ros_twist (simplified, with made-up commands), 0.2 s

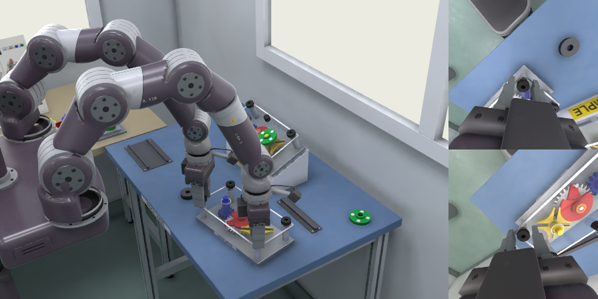R 448 -280 81, 0 1 -100, 44 90 1, 36. L 412 -67 81, -1 0 -100, 75 66 0, 36. Base. Camera -115 -1154 998, 41 74 -54, 86 -51 -4

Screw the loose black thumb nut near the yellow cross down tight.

right_twist: {linear: {x: -0.004, y: -0.002, z: -0.002}, angular: {x: 0.00, y: 0.00, z: 0.00}}
right_gripper: {position: 0.036}
left_twist: {linear: {x: -0.001, y: -0.002, z: 0.002}, angular: {x: 0.00, y: 0.02, z: 0.02}}
left_gripper: {position: 0.036}
cmd_vel: {linear: {x: 0.000, y: 0.000}, angular: {z: 0.00}}
